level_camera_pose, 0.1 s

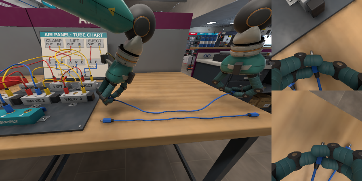R 357 156 298, 30 95 11, 59 -9 -80, 0, tips 0 -9 129, 12 1 128, -12 13 131. L -90 168 278, -42 90 14, 52 11 84, 0, tips 0 10 129, 12 0 127, -12 -12 131. Base. Head 0 26. Camera 1059, 0 43 90, 100 0 0
R589539325530595511559491420000t500500500i500500500m500500500 L477542319458590514552511584000t500500500i500500500m500500500 B500500500 E500500

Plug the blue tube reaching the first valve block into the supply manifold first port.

R583534325512599505559497419001t500506496i500499499m500490495 L479538319474596508555508583000t500490493i500502498m500513492
